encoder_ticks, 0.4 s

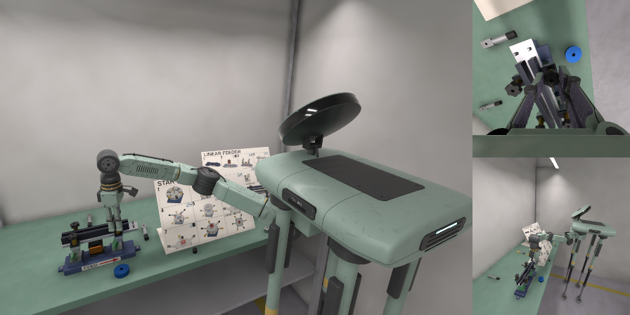R joints -41 109 -82 46 99 -109 19, 487 590 1024, 0 1 -100, -95 31 0, 26. Torso joints 604. Base. Camera -422 581 1580, 83 -44 -33, -46 -89 3
1578,3293,1119,2577,3174,811,2264,26,604,0,0,2048

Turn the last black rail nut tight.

1577,3300,1098,2573,3194,815,2854,0,604,0,0,2048
